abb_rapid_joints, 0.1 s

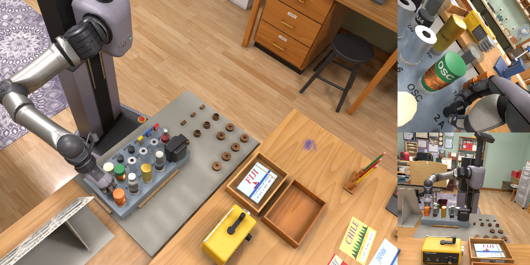R joints 121 121 61 109 -104 -57 -2, 350 -482 92, -1 0 -100, 99 -12 -1, 15, tips 12 25 105, 20 53 106, 5 52 106, -8 34 53. Torso joints 684. Base. Camera 723 -790 1089, -17 54 -82, 89 44 11
MoveAbsJ [121.0,121.4,61.0,109.4,-104.5,-57.1,-1.6], vmax, fine, tool0;
g_MoveTo 15.0;
Set_thumb [11.5,24.8,104.9];
Set_index [20.0,52.8,105.6];
Set_middle [5.3,51.9,105.7];
Set_ring [-8.0,33.8,52.6];
Set_torso [683.5];
Set_base [0.0,0.0,0.0];

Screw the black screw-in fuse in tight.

MoveAbsJ [124.4,121.0,55.4,118.7,-132.9,-67.6,46.6], vmax, fine, tool0;
g_MoveTo 0.3;
Set_thumb [14.8,47.5,96.9];
Set_index [18.3,42.4,102.1];
Set_middle [4.3,41.9,100.7];
Set_ring [-8.0,33.9,51.0];
Set_base [0.0,-0.1,0.0];
